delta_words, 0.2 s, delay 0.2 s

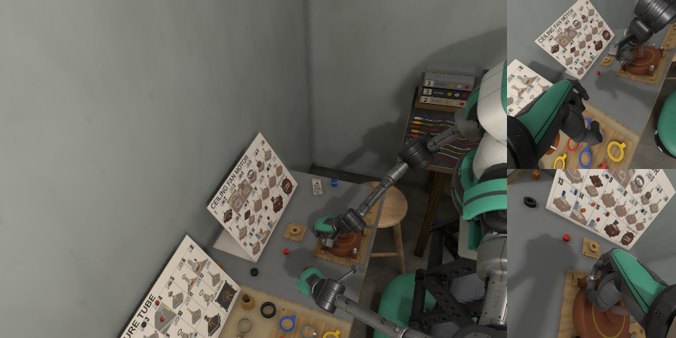R 98 1177 793, 0 100 -1, -70 0 71, 2, tips 17 35 106, 18 59 108, 7 45 63, -10 43 56, -22 42 51. L 55 1047 539, 16 98 8, 52 -1 -85, 31, tips 16 -15 107, 16 -78 108, 6 -44 75, -10 -40 66, -22 -39 59. Base. Camera 1235, -9 70 71, 99 13 0

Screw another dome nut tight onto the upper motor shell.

R left 2 ccw 38 tipright 1 open 3t500498500i500502500m500500500r500499500l501499501 L right 0 open 1t500500501i500500501m499500500r500500500l500500500 B500500500
